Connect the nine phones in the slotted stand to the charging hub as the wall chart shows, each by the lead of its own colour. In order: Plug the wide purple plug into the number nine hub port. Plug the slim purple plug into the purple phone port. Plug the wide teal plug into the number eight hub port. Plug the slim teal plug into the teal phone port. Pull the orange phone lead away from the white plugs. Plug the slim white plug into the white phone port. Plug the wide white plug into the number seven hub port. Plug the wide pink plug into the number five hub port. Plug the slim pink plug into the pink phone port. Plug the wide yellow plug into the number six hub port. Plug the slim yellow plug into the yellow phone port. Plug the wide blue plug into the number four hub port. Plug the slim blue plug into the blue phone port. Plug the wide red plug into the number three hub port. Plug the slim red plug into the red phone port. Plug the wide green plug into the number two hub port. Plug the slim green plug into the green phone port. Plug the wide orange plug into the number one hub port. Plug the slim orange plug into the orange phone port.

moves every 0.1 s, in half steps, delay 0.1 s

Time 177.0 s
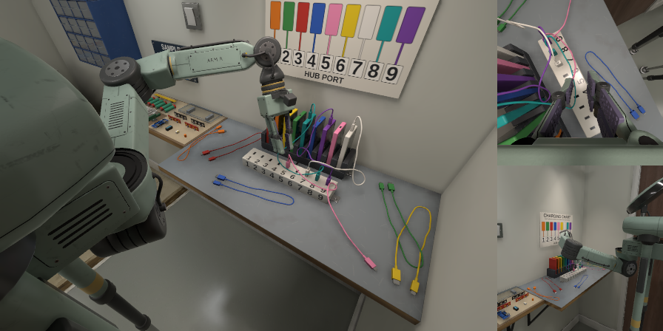C541 R522600382515591462407500464024e420555395

R541494426512584502500e612496510
R541494426512584500500e613496502
R543494428512586498500e610496494
R543494428509584495500e607500488
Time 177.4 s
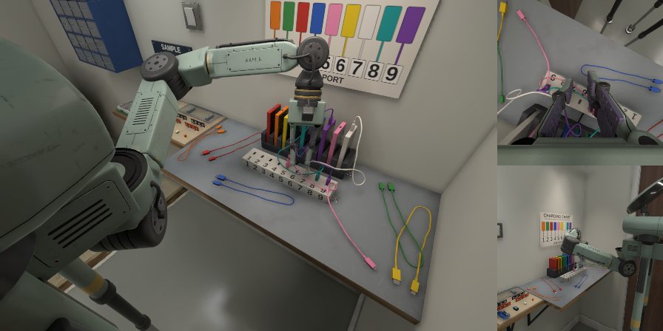C541 R531599366491595469404500527024e445554397

R543494428509584493500e600496481
R544498430509584493500e591484472
R544504430509584491500e587488469
R542508430507584489500e581504470
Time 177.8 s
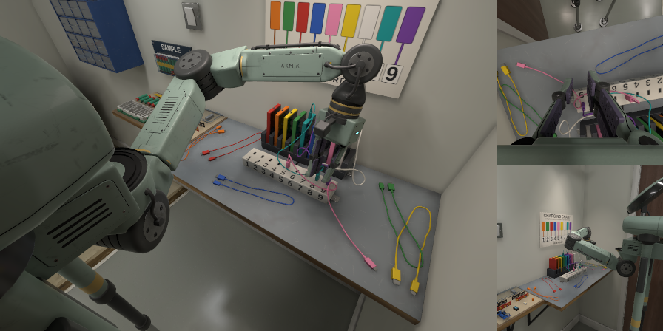C541 R540598350480597485439500579024e467552393

R544516430502584488500e577516472
R544522432502586488526e571520473
R542528432500586488500e565524474
R540532434498584488500e557528475
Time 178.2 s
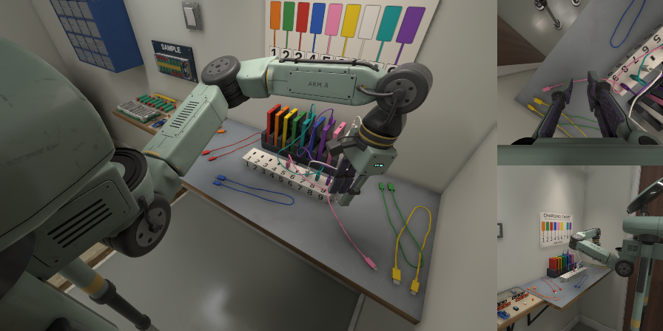C541 R549602336484599500498500600028e484554387

R542536434496586486500e555534475
R540538436495582489500e548536478
R535538443495576489500e538532481
R530536452493570491500
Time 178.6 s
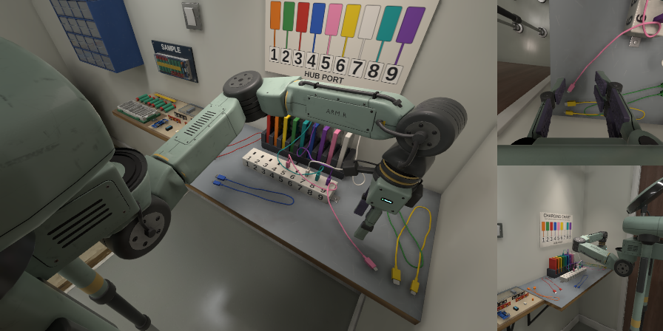C541 R558609322494600504557500582050e496561381

R524534463493560493500
R515532478495546495500
R507528489496534497500
R501520496496522499500
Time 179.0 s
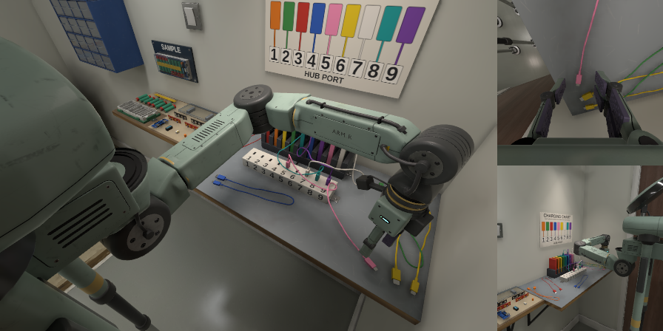C541 R563617315499600501585500552050e501568378

R500510500498510498500
hold
hold
hold
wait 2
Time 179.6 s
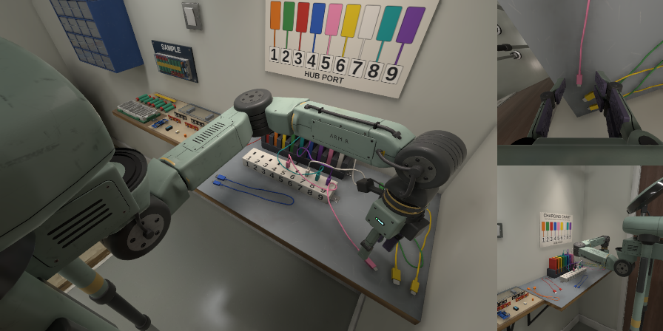C541 R563619314500600500589500546050e501571379

R500514500500502500470
R498530500500504500500e498506502
R498538500500504500500e497510504
R498534500500504500500e499518504
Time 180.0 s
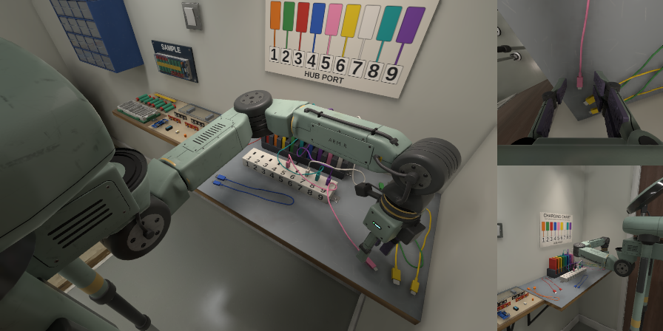C541 R562623314500600500590500545043e501572379

R498528500e499518504
R500522500
R500514500
R500506500
